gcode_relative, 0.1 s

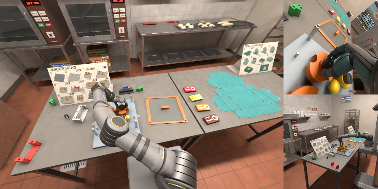R 504 190 92, 0 0 -100, -13 -99 0, 35, tips 13 16 104, 18 63 106, 3 63 105. Base. Head -12 47. Camera 19 144 713, 67 -14 -73, -20 -98 0

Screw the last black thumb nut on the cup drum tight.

G91 G1 X-0.1 Y0.2 Z0.4 A-0.1 B0.1 C11.4 S34.6
